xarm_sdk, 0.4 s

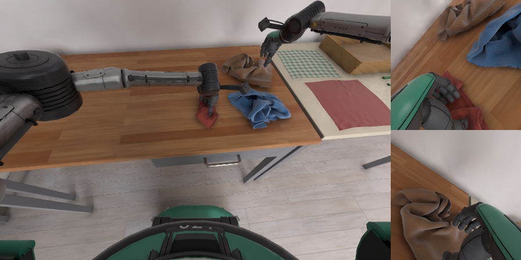R 730 -299 919, 8 -1 -100, 99 -8 9, 50, tips 15 15 125, 21 79 125, 4 79 125, -13 80 122, -28 82 110. L 535 -63 826, -7 2 -100, -98 17 7, 39, tips 15 -19 125, 21 -74 125, 4 -74 125, -13 -75 122, -28 -76 109. Base. Head 0 49. Camera 138 0 1265, 55 0 -84, 0 -100 0
right.set_servo_cartesian([729.7, -298.9, 919.0, 175.1, 0.3, 85.6])
right.set_gripper_position(440)
right.move_thumb(14.8, 14.6, 124.6)
right.move_index(21.2, 79.3, 125.4)
right.move_middle(4.1, 79.3, 125.2)
right.move_ring(-12.8, 79.8, 122.0)
right.move_little(-27.7, 81.5, 109.6)
left.set_servo_cartesian([534.8, -63.1, 825.8, 176.1, 0.7, -100.1])
left.set_gripper_position(349)
left.move_thumb(14.7, -19.3, 124.9)
left.move_index(21.1, -73.7, 125.3)
left.move_middle(3.9, -73.8, 125.2)
left.move_ring(-12.9, -74.7, 121.9)
left.move_little(-27.8, -76.0, 109.4)
base.move(0.0, 0.0, 0.0)
head.move(0.0, 48.7)

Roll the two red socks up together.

right.set_servo_cartesian([729.8, -299.0, 919.0, 175.1, 0.3, 85.6])
right.set_gripper_position(442)
right.move_thumb(14.9, 14.3, 124.6)
right.move_index(21.2, 79.5, 125.4)
right.move_ring(-12.8, 80.0, 122.0)
right.move_little(-27.6, 81.1, 109.5)
left.set_servo_cartesian([539.1, -63.1, 825.2, 176.2, 0.8, -99.4])
left.set_gripper_position(435)
left.move_thumb(15.9, -13.4, 124.0)
left.move_index(21.1, -77.7, 125.3)
left.move_middle(3.9, -77.8, 125.2)
left.move_ring(-12.9, -78.2, 121.8)
left.move_little(-27.8, -80.1, 109.5)
base.move(0.0, -0.1, 0.0)
head.move(-0.2, 48.6)
